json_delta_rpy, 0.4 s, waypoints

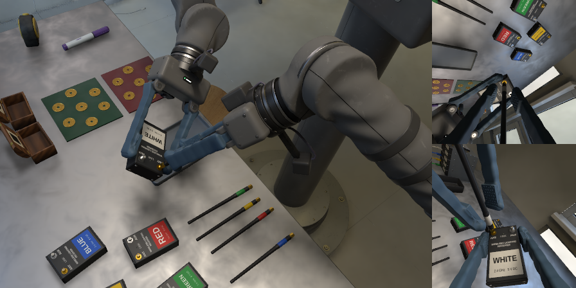R 630 106 193, 71 59 -38, 66 -38 64, 54. L 589 148 231, 56 -38 -73, 81 45 38, 27. Camera 752 440 722, -36 -47 -81, -85 51 8

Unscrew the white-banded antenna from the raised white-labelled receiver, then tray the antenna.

{"right": {"position": {"x": 0.3, "y": 0.4, "z": 0.3}, "rotation": {"roll": -0.1, "pitch": 0.2, "yaw": -0.3}, "grip": 0.36}, "left": {"position": {"x": 3.5, "y": 1.7, "z": -1.5}, "rotation": {"roll": 14.9, "pitch": -10.1, "yaw": -37.2}}}
